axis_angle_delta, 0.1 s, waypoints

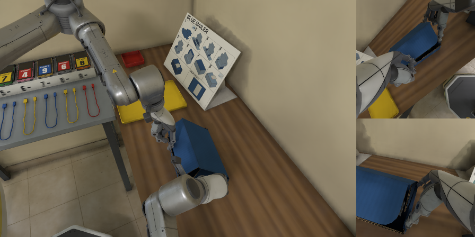R 632 -137 87, 13 40 -91, 94 -33 -1, 73, tips 9 -11 133, 17 110 135, 7 47 81, -11 44 72. L 533 46 169, -49 15 -86, -82 24 51, 0, tips 27 -85 101, 30 -116 132, 5 -43 70, -11 -41 63. Base. Camera 372 -407 795, 34 59 -74, 86 -50 -1

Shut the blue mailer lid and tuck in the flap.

right position: -0.1 0.2 -1.1; rotation: -0.30 0.93 0.21 0.4; gripper: 5.8; thumb: 0.2 1.1 0.3; index: -0.1 -1.2 0.2; middle: 0.0 0.0 0.0; ring: 0.0 0.0 -0.1
left position: 1.4 -0.3 -3.2; rotation: -0.28 -0.96 -0.01 5.8; thumb: 0.0 0.0 0.0; index: 0.2 -0.8 -0.3; middle: 0.0 0.0 0.0; ring: 0.0 0.0 0.0
base: 0.0 0.0 0.0
